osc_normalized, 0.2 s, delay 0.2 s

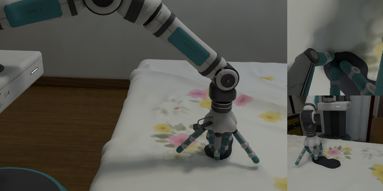R 722 137 17, 0 0 -100, 16 99 0, 17, tips 0 -16 147, 113 -37 129, 10 13 147, -10 13 147, -113 -37 129. Camera 602 -880 622, -10 92 -38, 99 11 0

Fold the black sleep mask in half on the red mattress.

[0.000, 0.000, 0.000, 0.000, 0.000, 0.000, 1.00, 0.000, 0.024, 0.005, 0.000, 0.000, 0.000, -0.009, -0.014, 0.000, 0.010, -0.014, 0.000, 0.000, 0.000, 0.000]
